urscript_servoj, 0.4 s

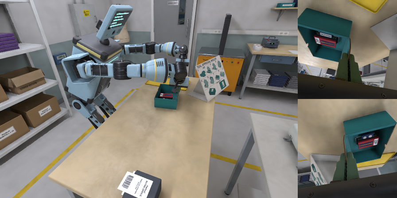R joints 127 21 -107 40 -42 80 -76, 683 -167 187, -2 54 -84, -100 0 3, 2. L joints 120 22 -92 37 -50 82 -77, 686 175 172, -2 -62 -79, 100 1 -3, 2. Torso joints 393. Base. Camera 705 -1071 650, -20 83 -51, 97 22 -2
servoj([2.2167, 0.3624, -1.8737, 0.6900, -0.7257, 1.3972, -1.3201]) # right
rq_move(250) # right
servoj([2.0880, 0.3918, -1.6085, 0.6450, -0.8797, 1.4398, -1.3416]) # left
rq_move(250) # left
set_torso([0.393])
set_base([0.000, 0.000, 0.0000])

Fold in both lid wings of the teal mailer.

servoj([2.2760, 0.4803, -1.9162, 0.9656, -0.7697, 1.2016, -1.0690]) # right
rq_move(254) # right
servoj([2.1141, 0.5428, -1.6431, 0.9661, -0.9275, 1.2359, -1.0565]) # left
rq_move(255) # left
